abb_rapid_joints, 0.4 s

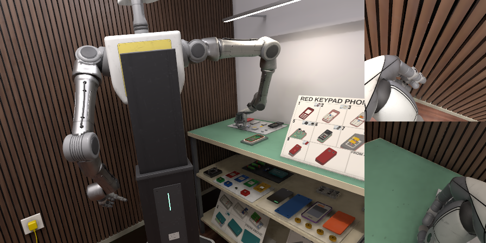R joints -3 92 -66 93 28 26 50, 329 -579 866, -6 24 -97, 93 36 3, 2, tips 17 37 122, 19 63 123, 7 47 74, -11 44 66. L joints -41 12 -19 83 15 2 68, 169 249 623, 36 -66 -66, -63 -69 36, 104, tips 9 10 133, 25 -112 135, 6 -113 135, -11 -113 131. Torso joints 878. Base. Camera -1014 68 1319, 95 -18 -25, -22 -97 -11
T_ROB_R: MoveAbsJ [-3.4,91.6,-65.9,92.9,28.3,26.2,49.6], vmax, fine, tool0;
T_ROB_R: g_MoveTo 1.8;
T_ROB_R: Set_thumb [17.5,37.1,121.9];
T_ROB_R: Set_index [18.7,63.2,123.3];
T_ROB_R: Set_middle [6.8,47.0,74.0];
T_ROB_R: Set_ring [-10.8,44.4,66.0];
T_ROB_L: MoveAbsJ [-41.1,12.2,-19.4,82.6,14.6,2.0,67.6], vmax, fine, tool0;
T_ROB_L: g_MoveTo 103.7;
T_ROB_L: Set_thumb [8.8,9.9,133.1];
T_ROB_L: Set_index [24.9,-112.4,134.9];
T_ROB_L: Set_middle [6.4,-112.6,135.3];
T_ROB_L: Set_ring [-11.4,-113.3,131.3];
Set_torso [877.5];
Set_base [0.0,0.0,0.0];

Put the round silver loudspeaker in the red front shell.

T_ROB_R: MoveAbsJ [-2.9,91.4,-66.3,92.2,27.8,26.6,50.2], vmax, fine, tool0;
T_ROB_R: g_MoveTo 0.0;
T_ROB_R: Set_thumb [17.4,39.9,121.0];
T_ROB_R: Set_index [19.1,61.5,122.1];
T_ROB_R: Set_middle [6.7,47.0,73.8];
T_ROB_R: Set_ring [-10.8,44.4,65.9];
T_ROB_L: Set_middle [6.5,-112.5,135.3];
